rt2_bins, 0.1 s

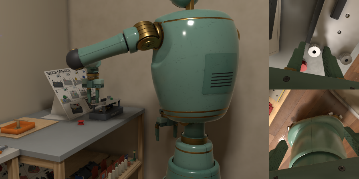R 283 -39 683, 0 0 -100, 0 -100 0, 110. L 447 335 904, 0 0 -100, -73 -68 0, 34. Base. Camera -1004 871 1202, 87 -47 -15, -48 -88 0

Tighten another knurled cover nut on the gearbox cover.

0 128 128 128 128 128 128 0 128 128 127 128 129 174 176 128 128 128
